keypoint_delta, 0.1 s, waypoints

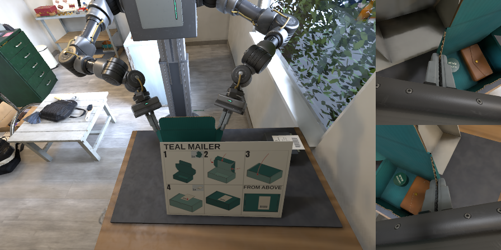R -168 529 466, 36 70 -62, -84 -5 -54, 2. L 96 528 457, -40 71 -59, -80 4 60, 2. Base. Camera 731, -5 74 67, 100 7 0

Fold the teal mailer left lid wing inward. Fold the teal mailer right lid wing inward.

R524506517478498484466498488 L477506518520498483532498485
